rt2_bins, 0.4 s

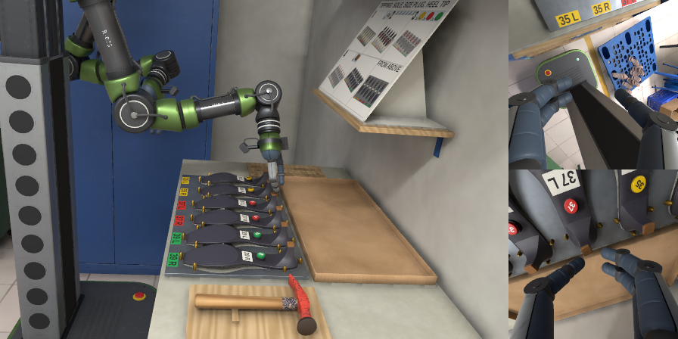R 572 -212 887, 25 9 -96, 19 97 14, 22, tips 0 -20 146, 12 19 147, -12 19 146. L 197 27 961, -3 -42 -91, -43 -81 39, 58, tips 0 39 146, 12 -37 147, -12 -37 147. Base. Camera 369 -1323 1321, 12 94 -33, 99 -9 9

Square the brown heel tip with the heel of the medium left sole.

0 128 127 128 127 129 128 211 128 128 128 128 128 128 128 128 128 128 128 128 128 128 128 137 128 128 128 128 128 128 128 128 128 128 128 128
